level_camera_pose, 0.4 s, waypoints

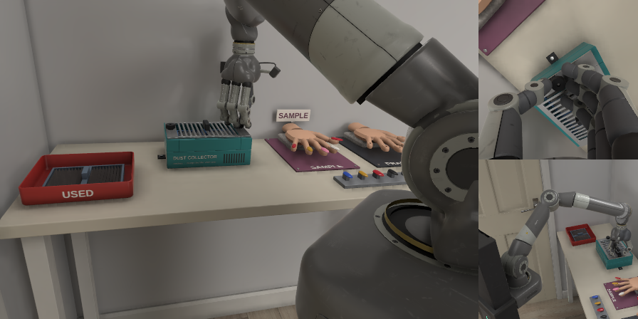R 16 237 907, 1 100 0, -42 1 -91, 22, tips 0 -22 176, 30 13 176, 0 23 179, -30 15 176. Base. Camera 347, 2 37 93, 100 -6 0
R504559477501600500458501409022t500500500i500500500m500500500r500500500 B500500500

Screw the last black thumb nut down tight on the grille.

R504559477500600500519500402033t500493500i500512501m500505500r500510501
